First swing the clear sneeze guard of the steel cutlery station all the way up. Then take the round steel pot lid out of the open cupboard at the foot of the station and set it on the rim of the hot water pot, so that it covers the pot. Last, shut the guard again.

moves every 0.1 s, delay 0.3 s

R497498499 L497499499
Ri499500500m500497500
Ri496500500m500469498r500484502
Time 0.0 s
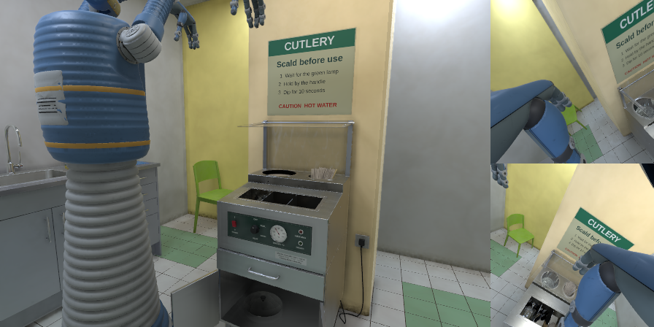C509 R497374594500600500549500587154t526483696i537667699m507668700r478668694e402328618 L407371705500600500452500412154t526517696i537333698m507332700r478331694e280322678

Ri493500499m501431477r500434490
Ri492500499m503417440r502408454
Ri494501499m503442434r504425417
Rm502477456r504468430
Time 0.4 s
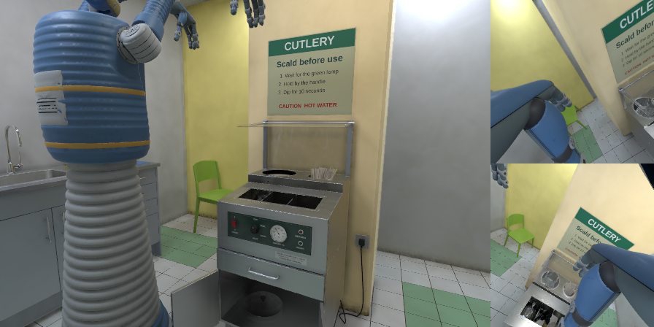C509 R497374594500600500549500587138t526483696i533666698m507627694r478638695e402328618 L407371705500600500452500412154t526517696i537333698m507332700r478331694e280322678

Ri499500500
Rm501499491r500500490
Rt500501500i500499500m501500493
R500502501t500509502i500491503e501500500
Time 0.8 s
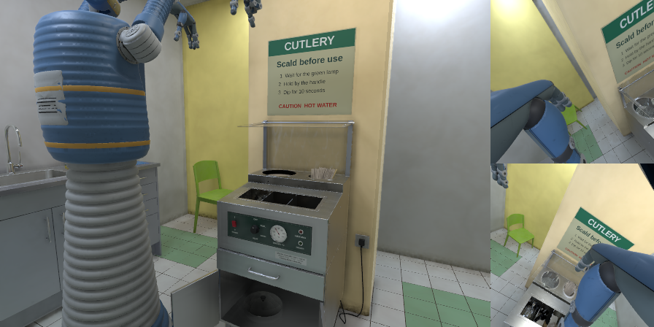C509 R497374594500600500549500587110t527482696i527668697m510570627r482564609e402328618 L407371705500600500452500412154t526517696i537333698m507332700r478331694e280322678

R502507503501500500500t500515502i500487502e497496496
R506517507502501500500t500513501i500483501e499498497
R511527510503502501500i500489499e506504504
R517539515504503501500i499489500e516511511
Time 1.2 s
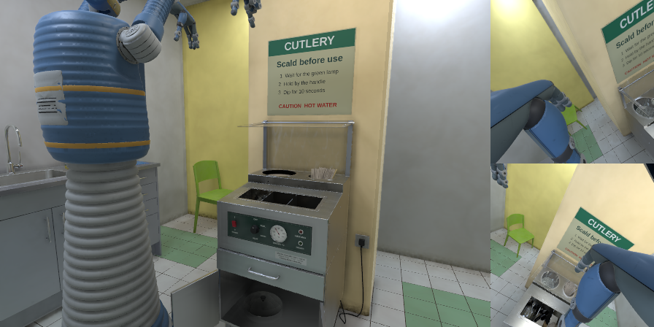C509 R497376595499600500549500587098t526490698i527658700m511570620r481564606e401327617 L407371705500600500452500412154t526517696i537333698m507332700r478331694e280322678

R523548519505503501500t500500498i499486500e523515514
R526553521507502501500t500504498i500486500e529516513
R528554520508502501500t500510500i500488500e533516510
R529553519510502501500t500511500i500487500e538515506
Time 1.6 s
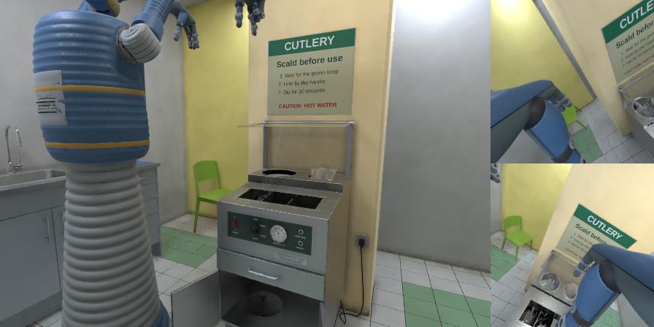C509 R503388600497600505551497586080t527499698i526640700m511570620r481564606e405329618 L406371705500600500452500412154t526517696i537333698m507332700r478331694e280322678

R530552517511502501500t500512500i500488500e542515501
R531552515513501500500t500511500i501488500e547514496
R533552514515501499500t500511500i501488500e552514491
R534552511517501497500t500511500i501489500e555515487
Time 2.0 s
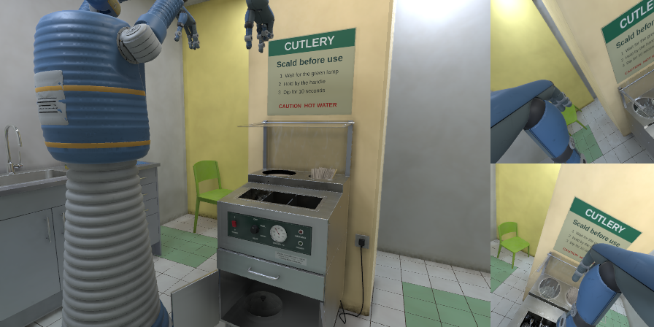C509 R513406608495599514553491585062t527509698i526624700m511570620r481564606e414332620 L407371705500600500452500413154t526517696i537333698m507332700r478331694e280322678

R534553509518501495500t500511500i500495500e558518483 L498498500
R533555506518502492500t500511500i500496500e559521481
R531556504518503490500t500512500i500498500e560525479
R529557502517504488500t500508500i499500500e560530478
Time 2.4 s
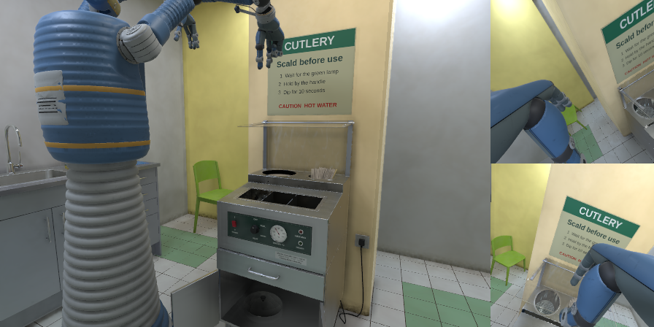C509 R526425614494595532553476582040t527524698i528610700m511570620r481564606e431336616 L407371705500600500452500412154t526517696i537333698m507332700r478331694e280322678

R526559501516504487500t500508499i501492499m500500498r500501498e560537478
R524560500515504486500t500504500i500499500m499500500r500501500e560544477
R522562499514505485500t500506499i500496499m499500500e558550477
R521562500513505484500t501513497i502489497m500500496r500500497e556557477
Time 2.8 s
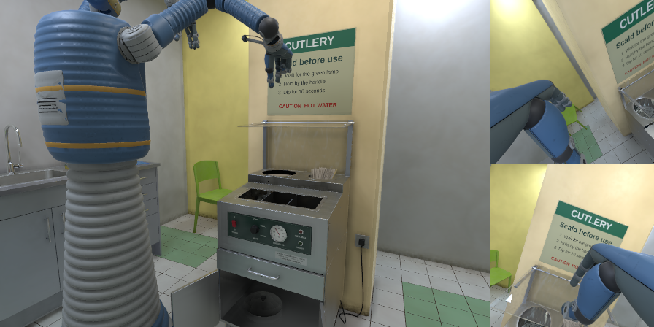C509 R538446617505586551550453573027t526536698i527609700m511570620r481564606e453344608 L407371705500600500452500412154t526517696i537333698m507332700r478331694e280322679

R519563500511505484500t500501500i500499500m500500501r500499500e553563477
R518564500510505483500t500504500i500497500m500500498r500500498e549569477
R517565500510506483500t499495502i498509502m500500503r500500502e545574475
R515561499509506484500r500500502e540571468
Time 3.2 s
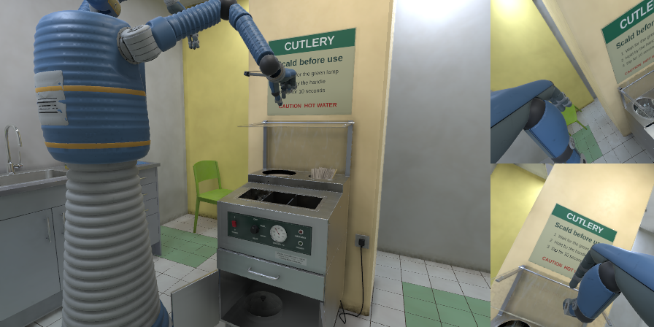C509 R549471619524571566542431559011t527547696i529599698m511570617r481565604e478365597 L407371705500600500452500412154t526517696i537333698m507332700r478331694e279322679

R513554499508505485500e534563462
R510541498505504488500e524551468
R506528498503503492500t500499500e514539482
R502515499501502496500e506524494
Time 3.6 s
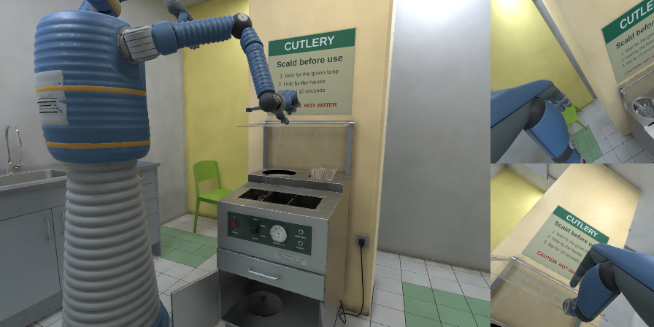C509 R556493620541556572530417547020t526543698i528607700m511570620r481565606e493390586 L407371705500600500452500413154t526517696i537333698m507332700r478331694e279322679

R499505500499501498500i500501500m499500500
R498500500
hold
hold
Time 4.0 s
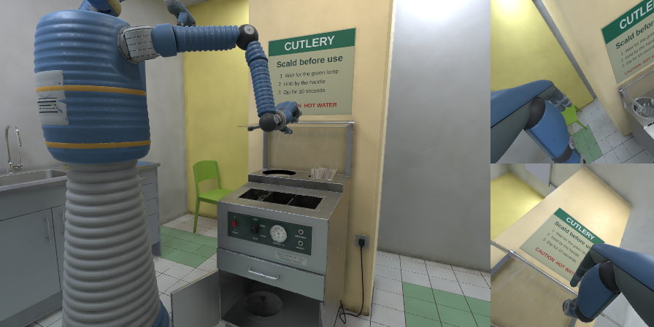C509 R559501619547550573525413543021t526542698i528607700m511570620r481565606e496399581 L407371704500600500452500413154t526517696i537333698m507332700r478331694e279322679

Ri501500500
hold
hold
R497496499
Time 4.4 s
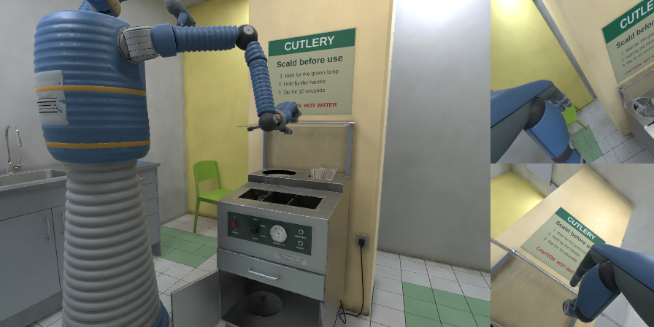C509 R559501619547551572524414545021t526542698i529608700m510570620r481565606e496399581 L407371705500600500452500412154t526517696i537333698m507332700r478331694e279322679

R496496499
hold
hold
hold
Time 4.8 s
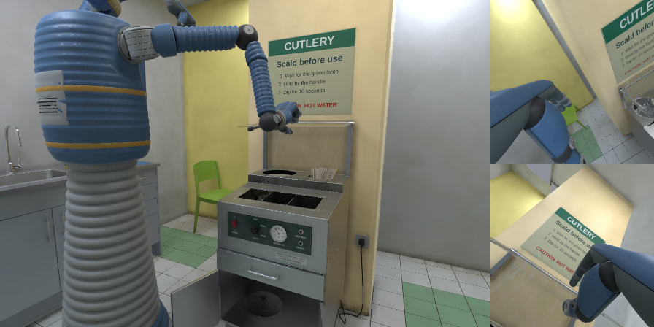C509 R559501619547551572525414545021t526542698i529607700m510570620r481565606e496399581 L407371705500600500452500412154t526517696i537333698m507332700r478331694e279322679

hold
R500497500
R501497501
R504496506
R506496511
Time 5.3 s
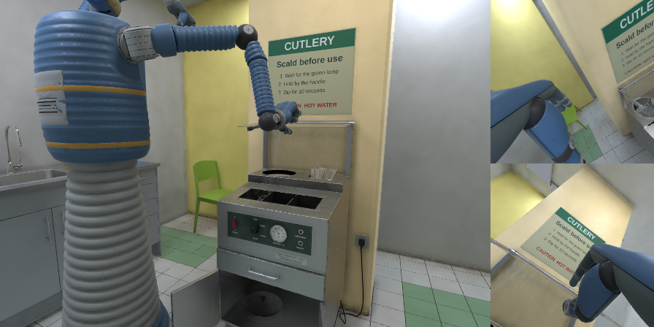C509 R558501619547551572525414545021t526542698i529607700m510570620r481565606e496399581 L407371705500600500452500412154t526517696i537333698m507332700r478331694e279322679

R509495518
R511494522500500500500
R512490524
R510483522
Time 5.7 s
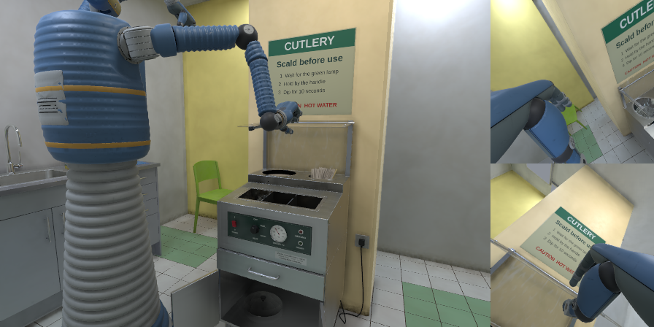C509 R560500621547551572525414545021t526542698i529607700m510570620r481565606e496399582 L407371705500600500452500412154t526517696i537333698m507332700r478331694e279322679

R508472517499500501500
R504462512498500501500e489469512
R503448510497500501500t500507499e484458514
R502438510497500501500t499516498
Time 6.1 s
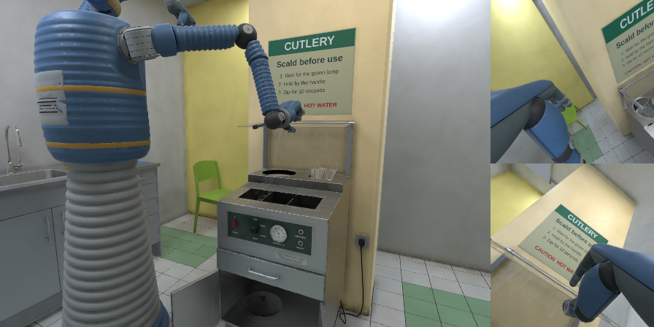C509 R565497630547551572525414545024t526539698i529607700m510570620r481565606e494394584 L407371705500600500452500412154t526517696i537333698m507332700r478331694e279322679

R503433512497500501500t499521497
R505434514497500501500t499524497 L497499501
R507436517497499501500t500526497i499500500
R509437519497499501500t501526496e472459513
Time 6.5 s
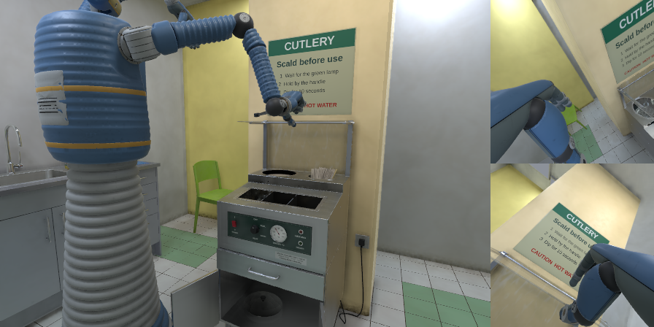C509 R566482632545556570528417548036t526527699i529607700m510570620r481565606e488376588 L407371704500600500452500413154t526517696i537333698m507332700r478331694e279322679

R511438522497499500500t502524496
R512439525497500500500t502523496 L498499499
R512440528497500500500t502521496
R513442531497500500500t501520496
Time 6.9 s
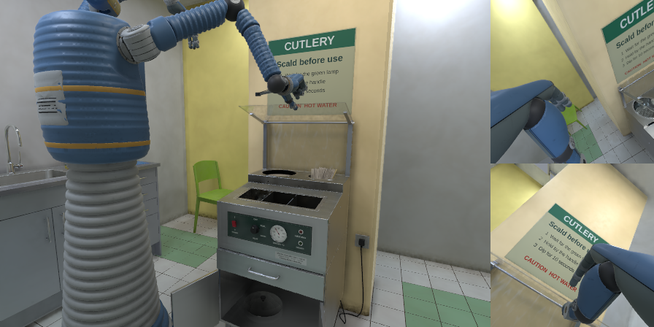C509 R569463636543561567530421553025t525537699i529608700m510570620r481565606e477360592 L407371705500600500452500412154t526517696i537333698m507332700r478331694e280322679

R515444533497500500500
R516447535497501500500t502516496m499500500
R517449537497501501500i500501500e482492516
R518451539497501500500t502514496
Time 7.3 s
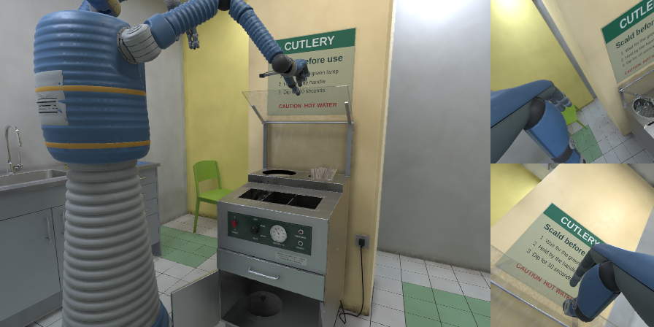C509 R574444645541566563532425557019t526544698i529607700m510570620r481565606e467348595 L407371705500600500452500412154t526517696i537333698m507332700r478331694e280322679

R519453541497500500500t502512497i501500500m499500500
R519456542497501500500
R520459544498501500500t501511497m499500500
R520462544498501500500
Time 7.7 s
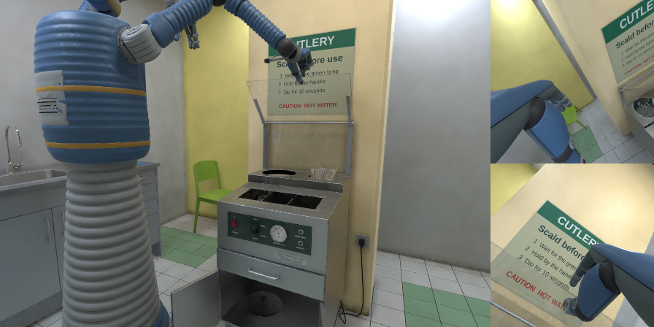C509 R580431656539570560534429561017t526546697i529608700m509570620r481565606e461345599 L407371705500600500452500412154t526517696i537333698m507332700r478331694e279322679

R519465544498501499500t501512497i500501500e507519516
R518469542499501499500t501512497i501501500e509523516
R515474537500501498500m499500500e511524515
R513478532501501498500i501500500
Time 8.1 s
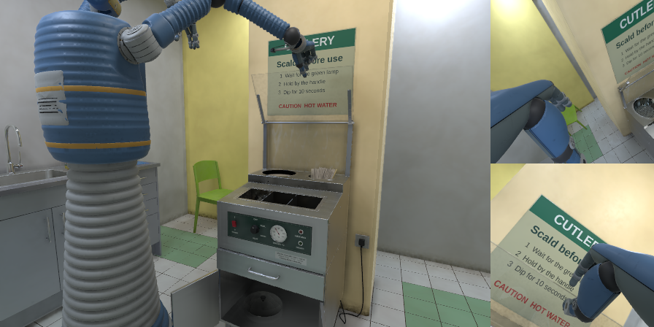C509 R589419672536575556536434566020t527542698i530607700m508570620r481565606e460347603 L407371705500600500452500412154t526517696i537333698m507332700r478331694e279322678

R510482526501501498500t501514497i501500500
R507484521
R504487515
R501489511
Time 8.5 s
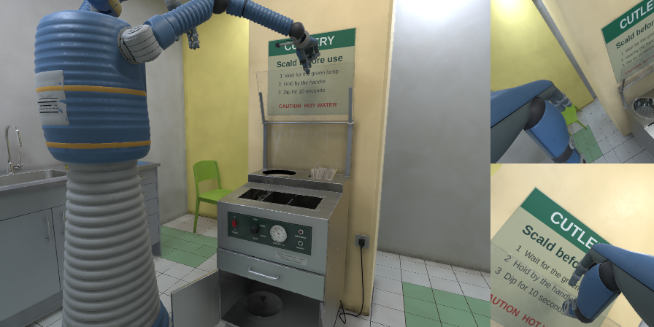C509 R595413683535577553537436568022t527541698i532608700m508570620r481565606e461351606 L407371705500600500452500412154t526517696i537333698m507332700r478331694e279322678

R500491508
Rt500519497
Rt500521496
Rt500523496m499500500
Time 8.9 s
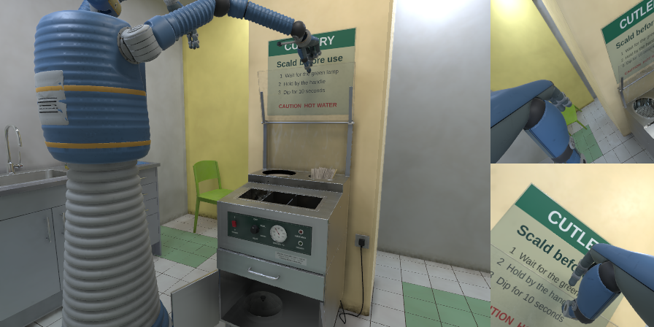C509 R598411688536577553538436567026t527537698i533608700m508570620r481565606e463354607 L407371704500600500452500413154t526517696i537333698m507332700r478331694e279322678

Rt500524495
Rt500520496i500505500
R498494504t500513496i500511500
R496494501t500512496
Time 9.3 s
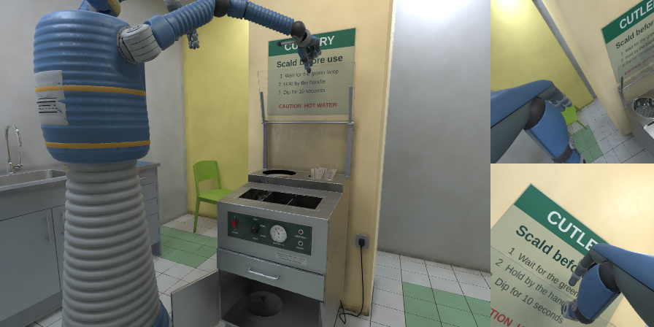C509 R598410688536577553538436567027t527536699i533608700m507570620r481565606e463354608 L407371704500600500452500412154t526517696i537333698m507332700r478331694e280322679

R493494496
R490491490t500512497i499502500
R486486484t500510498
R484483478t500506499e497494497 L495497497
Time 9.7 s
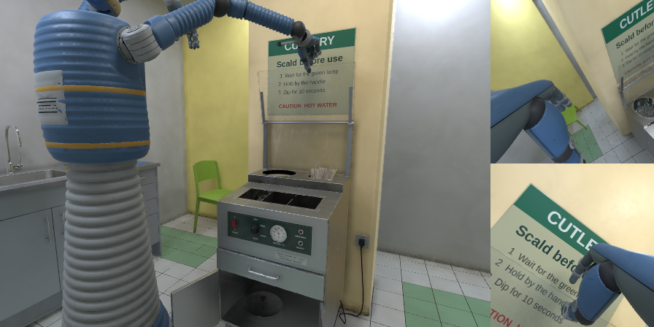C509 R598411688536577553537436567033t527535698i533618700m507570620r481565606e462353607 L407371705500600500452500412154t526517696i537333698m507332700r478331694e280322679

R481486472t500501500
R482492467498500501500t500490502i499500500
R484502465496500502500t500487502
R489514464494502502500m501500500
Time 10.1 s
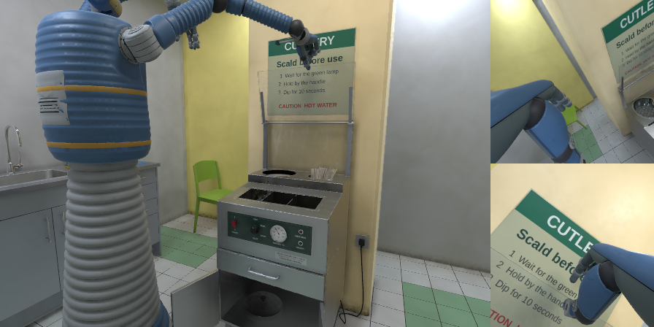C509 R594407683538575554537434566024t526544696i533619700m507570620r481565606e458346606 L407371705500600500452500412154t526517696i537333698m507332700r478331694e279322678

R497526465490504503500e502507506
R505535469486506504500e504515514
R512540472482508505500i499500500e508523520 L497499500
R516543474480509504500e510529523
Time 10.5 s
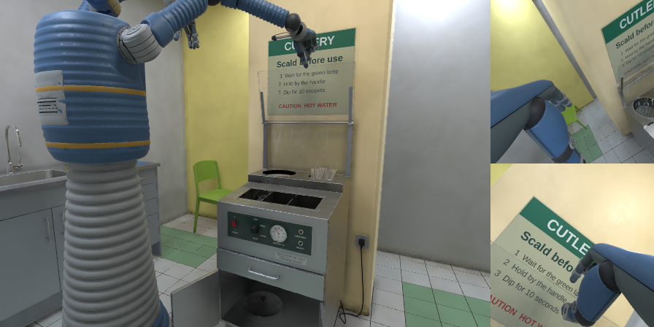C509 R590407672538577551538436567036t526533697i532619700m507570620r481565606e455342603 L406371704500600500452500413154t526517696i537333698m507332700r478331694e280322678

R518544473480510503500i499499500e510533526
R518546473480510502500i498499500e511537527
R517548471479510501500m501500500e512540527
R517549471479509500500e512545527
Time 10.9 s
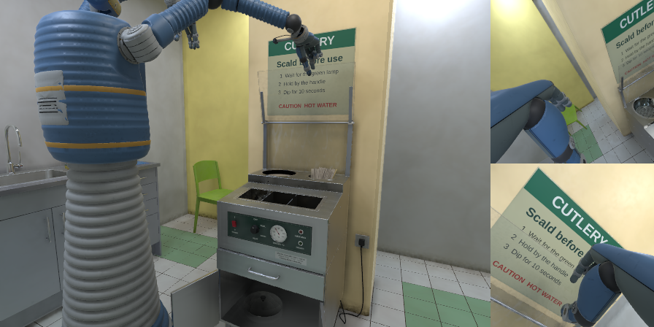C509 R595424659537588529548455575037t526531698i531620700m508570620r481565606e455348610 L407371705500600500452500412154t526517696i537333698m507332700r478331694e279322678

R516550470479509499500e512549528
R515551470479509499500e512553527
R513552470479509498500e511556527
R512554469478508497500i499500500e510559525
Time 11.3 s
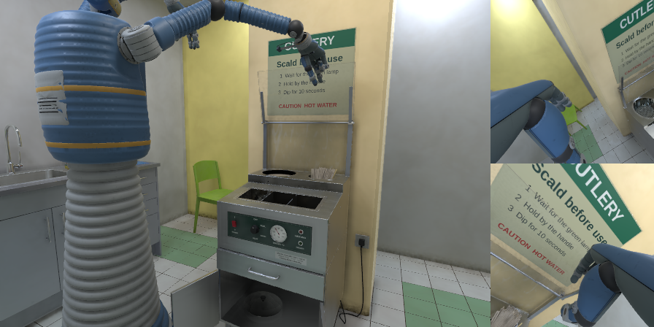C509 R601440649536593505557473578037t526531698i530619700m509570620r481565606e457357616 L407371705500600500452500412154t526517696i537333698m507332700r478331694e279322678

R511554468478507496500m501501500e509563524
R509555467478506496500e509567521
R507555466479506495500i498499499e507571520
R505556465479505494500
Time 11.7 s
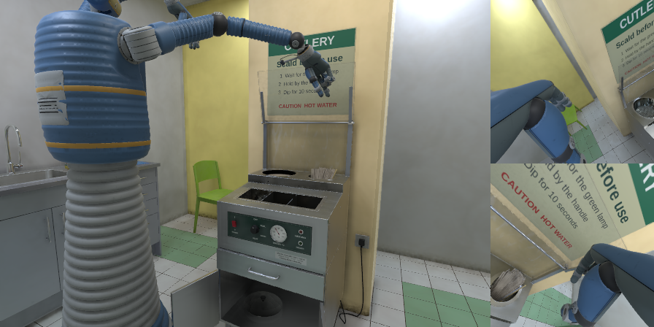C509 R608461635536590474566495575037t526531698i529620700m509570620r481565606e460377627 L407371705500600500452500412154t526517696i537333698m507332700r478331694e279322678

R503556465479504493500i498499500m501500500
R501556463479503493500e498576512
R498556462480502492500e496578510 Le511503502
R495555460481502491500e494581507
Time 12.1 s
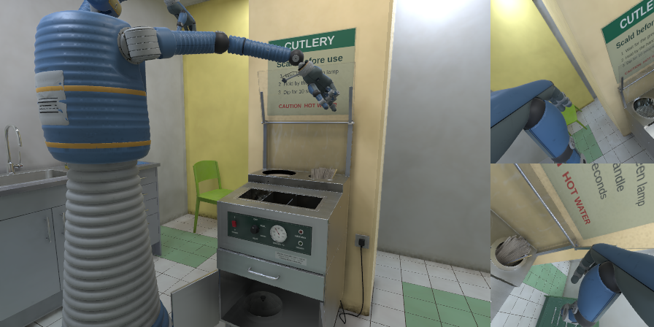C509 R611478624537580452571509570037t526531698i528619699m510570619r481565606e461393633 L407371705500600500452500412154t526517696i537333698m507332700r478331694e279322678

R491555459481501490500e488580505
R489553456481500489500e485582501
R485552456482498489500e482582498
R483550453483497488500e480584493
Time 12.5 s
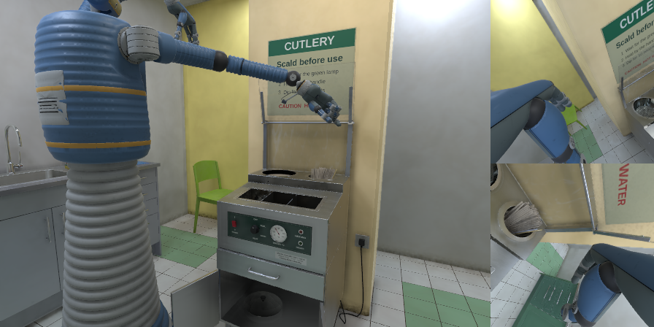C509 R612500608541560431575520563037t526531698i527619700m511570619r481565606e457422638 L407371705500600500452500412154t526517696i537333698m507332700r478331694e279322678

R479549452485496488500e477578491
R477545449486495487500
R474541449488494487500e486549489
R473536449489493487500e486550486
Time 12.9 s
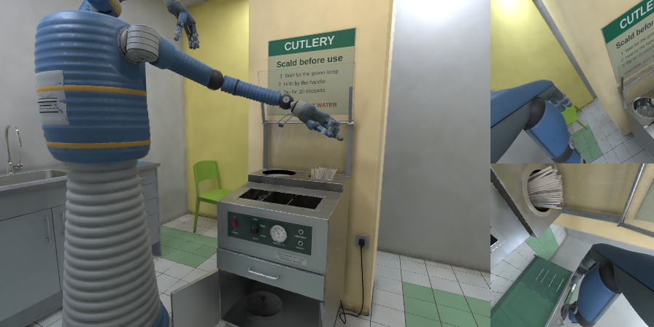C509 R609518593549538422577522559037t526531698i527619700m511570619r481565606e450446639 L407371705500600500452500412154t526517696i537333698m507332700r478331694e279322678

R470534446491492488500e482559481
R468532444492492487500
R466529442493490487500
R465527441494489486500
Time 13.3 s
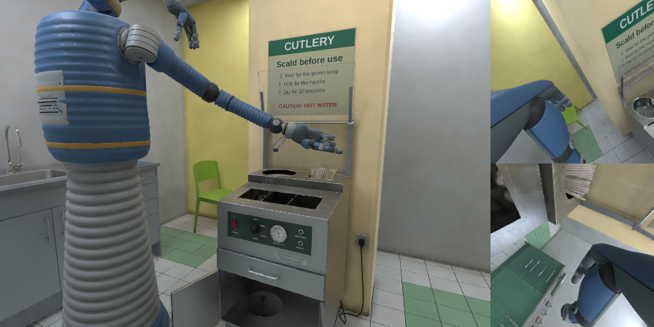C509 R602533577560517422576518563037t526531698i527619700m511570619r481565606e444461635 L407371705500600500452500412154t526517696i537333698m507332700r478331694e279322678

R465524440496487487500e479567455
R465522439498486487500e481566447
R466518437499485488500e483562440
R466516437501484489500e487557433
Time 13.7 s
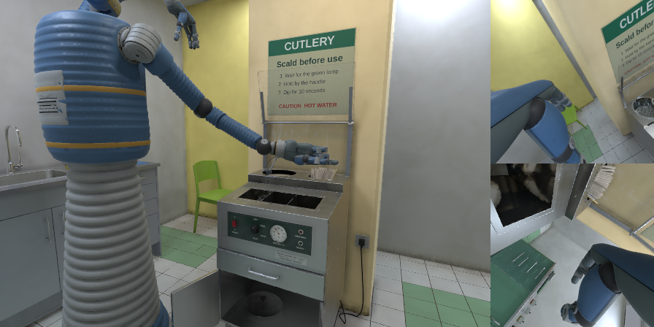C509 R592542560571504429570512570037t526531698i527619700m511570619r481565606e437479628 L407371704500600500452500412154t526517696i537333698m507332700r478331694e279322678

R468513437502482490500e490552426
R469511438503481491500e493546420
R474507442504482492500e497537421
R478505450504484494500e499527427
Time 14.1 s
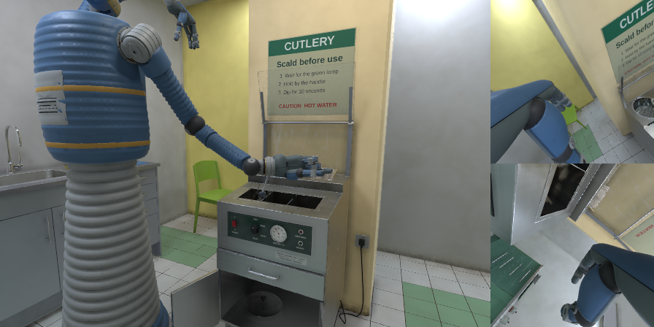C509 R580551538584492447553501585037t526531698i527619700m511570619r481565606e429507601 L407371704500600500452500413154t526517696i537333698m507332700r478331694e280322678

R484502462503488496500
R489500474501492498500
R494498486
R498497494500499499500
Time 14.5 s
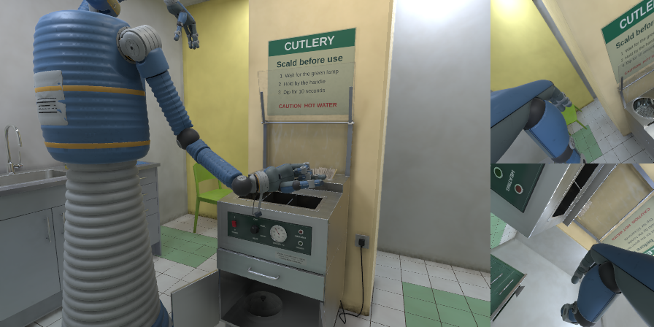C509 R572554521593487465535493594037t526531698i527619700m511570619r481565606e427517580 L407371704500600500452500412154t526517696i537333698m507332700r478331694e280322678

hold
hold
hold
hold
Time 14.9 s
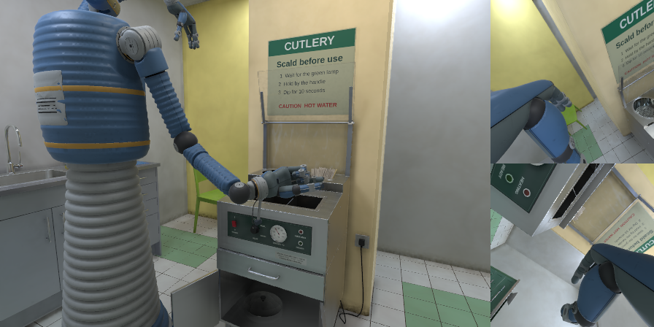C509 R569555515595485472527491596037t526531698i527619700m511570619r481565606e427519569 L407371705500600500452500413154t526517696i537333698m507332700r478331694e280322679

R498497499
R498498500 L497499499
R498501500e501503500 L497502500e508506502
R499506500e502508500 L497507500e508511502
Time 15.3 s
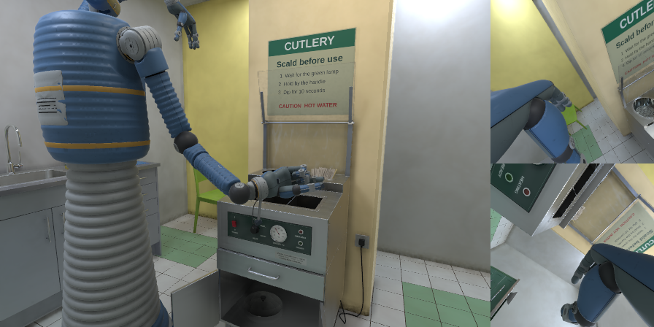C509 R569555515595485472527491596037t526531698i527619700m511570619r481565606e427519569 L407371704500600500452500413154t526517696i537333698m507332700r478331694e280322679

R499512500e502514499 L498513500e508516502
R499516500e502518499 L498517499e508521501
R499521499e502522499 L498522499e507524501
R498525499e503524499 L497526499e507527501
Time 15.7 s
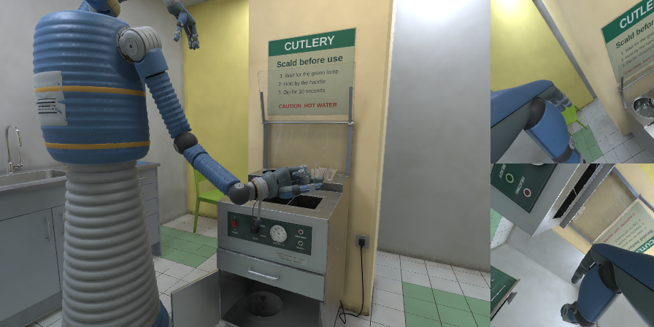C509 R569556515595485472527491596037t526531698i527619700m511570619r481565606e427522570 L407373705500600500452500412154t526517696i537333698m507332700r478331694e280325679

R498528499e503525498 L497529499e506528502
R498527500e503525498 L497528499e507528502
R499525499e502525499 L498526500e507528501
R499525500e502525499 L498525500e508528501
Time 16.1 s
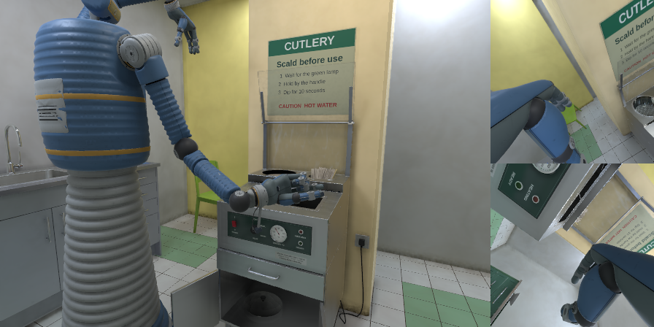C509 R569565515595485472527491596037t526531698i527619700m511570619r481565606e428530569 L407382705500600500452500413154t526517696i537333698m507332700r478331694e280333679

R499523499e501525500 L498523499e508527501
R499523500e501524500 L497524499e507527501
R498522499e502524500 L497524499e507527501
R498523500e502524500 L497523499e507527500
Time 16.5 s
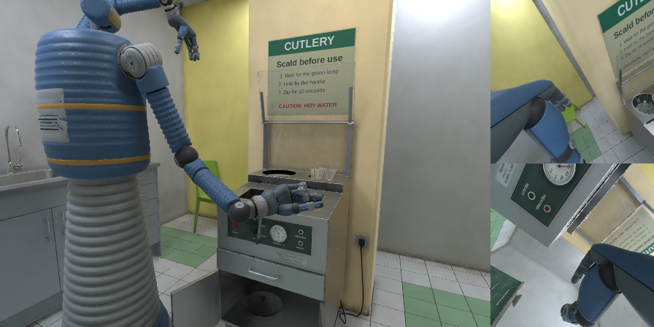C509 R569574515595485472527491596037t526531698i527619700m511570619r481565606e428537569 L407391705500600500452500413154t526517696i537333698m507332700r478331694e280341679

R498523500e502525500 L498524499e507527501
R499522500e502525500 L498523499e508527500
R499523499e502525500 L498524499e507527501
R499524499e502525499 L498524500e507527501
